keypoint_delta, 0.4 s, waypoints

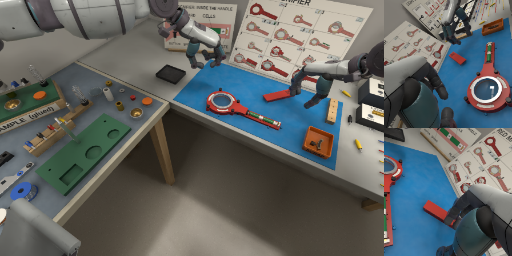R 383 430 453, -2 100 0, -32 -1 95, 46, tips 21 25 153, 30 91 155, 6 91 155. L 55 390 569, 12 99 3, -99 12 -7, 8, tips 24 -38 133, 26 -78 135, 8 -54 93. Base. Camera 501, 0 80 60, 100 0 0

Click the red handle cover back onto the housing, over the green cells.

R471510566503499493510501504t500500500 L499500499506499502497500501t499499500i500500500m501500499 B499500500
